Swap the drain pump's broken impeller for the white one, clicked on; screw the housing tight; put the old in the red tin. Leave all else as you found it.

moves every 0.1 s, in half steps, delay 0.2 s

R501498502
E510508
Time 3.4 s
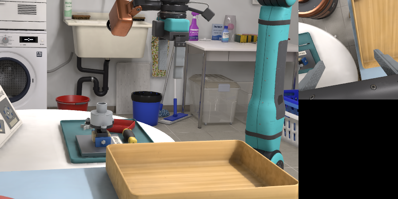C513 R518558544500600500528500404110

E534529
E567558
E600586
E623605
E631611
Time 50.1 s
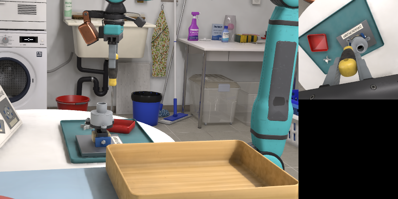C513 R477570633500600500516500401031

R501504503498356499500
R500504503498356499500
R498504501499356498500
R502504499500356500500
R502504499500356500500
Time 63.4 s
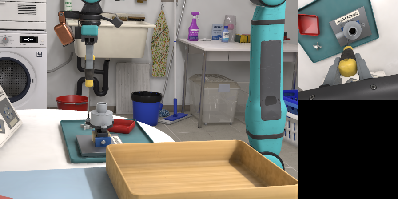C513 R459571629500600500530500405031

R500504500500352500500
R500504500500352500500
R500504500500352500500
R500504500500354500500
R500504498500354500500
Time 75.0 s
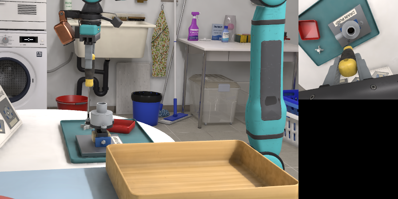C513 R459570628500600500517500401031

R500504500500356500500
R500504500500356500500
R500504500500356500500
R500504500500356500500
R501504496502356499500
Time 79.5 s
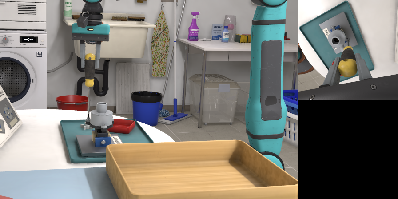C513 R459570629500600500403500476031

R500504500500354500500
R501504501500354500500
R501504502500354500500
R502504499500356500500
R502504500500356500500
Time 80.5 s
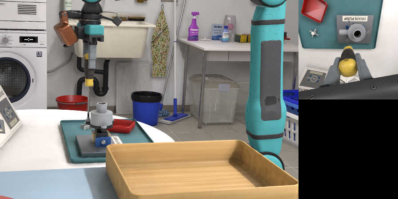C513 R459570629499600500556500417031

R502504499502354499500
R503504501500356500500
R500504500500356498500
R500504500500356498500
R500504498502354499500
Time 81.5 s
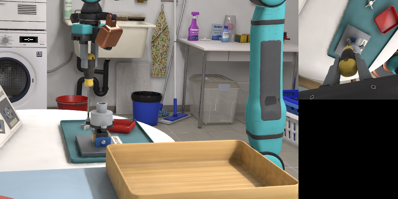C513 R459570628500600500549500587031

hold
hold
hold
R502496502500498500500
R500490502500506500500
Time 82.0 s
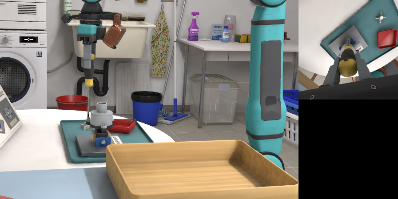C513 R459570628500600500516500599031

R500488502500542500500
R500488502500588500500
R500492502500622500500
R500496500500638500500
R500498500500642500500
R500498500500642500500
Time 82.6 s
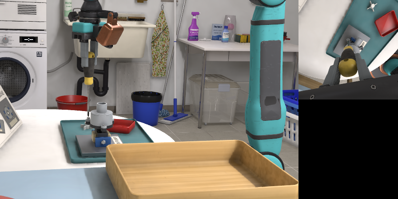C513 R459569628500600500567500574031

R503498502499642502500
R505496502499642502500
R506496501500642502500
R502496500500642500500
R502498500500642500500
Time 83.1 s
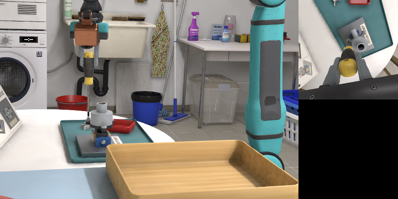C513 R459569628500600500600500493031

R503498501500644500500
R504498502500644500500
R503496503500644500500
R502496501500642500500
R503498499502642501500
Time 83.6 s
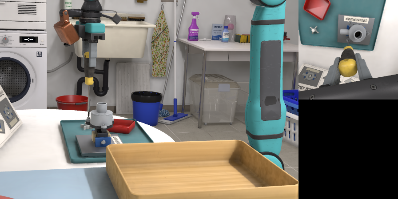C513 R459569629500600500546500411031

R504498499502642500500
R504498498502642500500
R504496499500642500500
R502496499500644500500
R502496499500644500500
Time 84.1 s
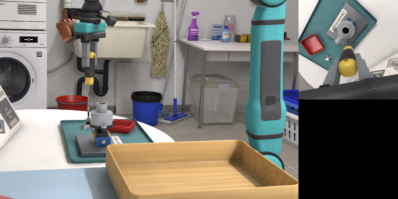C513 R459569629500600500450500414031

R503498500500644500500
R503498499500642500500
R504498499500640500500
R502504498500606500500
R502510498
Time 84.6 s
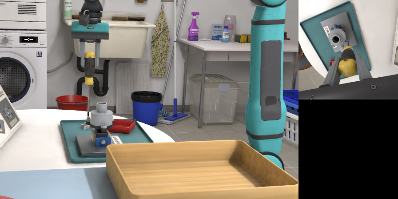C513 R459569628500600500400500507031

R502512500500488500500
R503506501500426500500
R503506501500384500500
R502504502500364500500
R502504502500358500500
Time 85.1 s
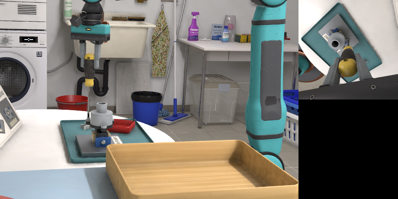C513 R460570628500600500400500501031

R500504502500356498500
R500504500501354498500
R500504500501354498500
R501504501500354500500
R503504501500356500500
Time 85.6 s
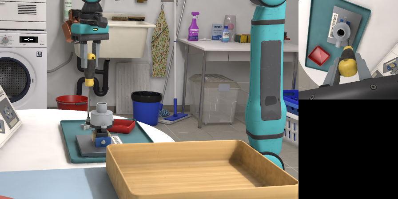C513 R459570628500600500437500422031

R503504501500356500500
R500504502500354500500
R502504502500354500500
R498504500500354498500
R502504501500356500500
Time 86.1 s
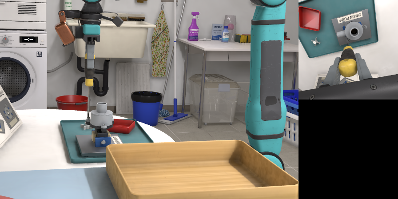C513 R459570628500600500533500406031

R498504499501356498500
R501504501500354500500
R500504500500354500500
R502504499500354500500
R500504500500356500500
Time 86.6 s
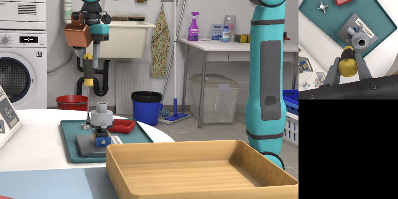C513 R459570628500600500599500488031

R502504496502356500500
R502504501500354500500
R503504499500354500500
R503504500500354500500
R502500499500384500500
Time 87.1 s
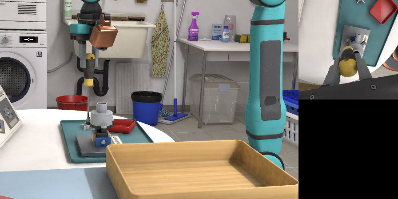C513 R459570628500600500563500578031

R504492500501428502500
R500488500500494500500
R504488501500560502500
R502490500500608502500
R501496502500632500500
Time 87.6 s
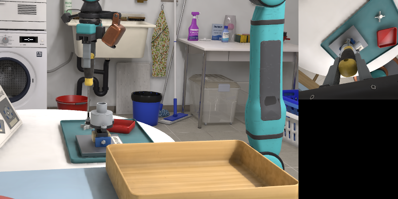C513 R459569628500600500529500596031

R500496500500640500500
R500498500500642500500
R503496503499642502500
R503496502499642502500
R504496501499644502500
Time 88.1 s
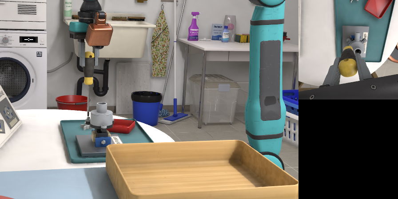C513 R459569628500600500595500531031

R502498500500644500500
R502498502500644500500
R501498502500642500500
R501496502500642500500
R504496499501642502500
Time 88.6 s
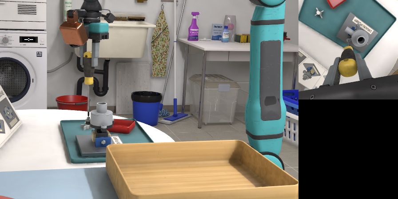C513 R459569629500600500576500435031

R504498498502642501500
R504498500502642501500
R502498501500642500500
R502498502500644500500
R502496502500644500500
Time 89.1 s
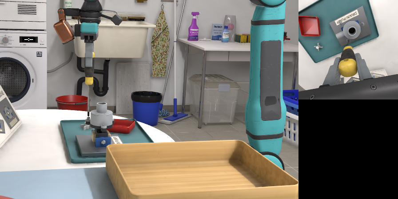C513 R459569628500600500486500401031

R504496501500644500500
R504496500500642500500
R504498499500642500500
R503498500500642500500
R503498499500644500500
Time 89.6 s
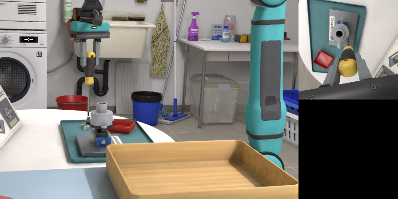C513 R459569629500600500413500451031

R504496499500622500500
R504496498500580500500
hold
R502498499
R502498499500504500500
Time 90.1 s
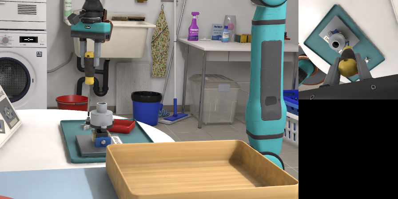C513 R460569628500600500405500531031

hold
hold
hold
R500504500
R500512500500492500500
R501512502500456500500
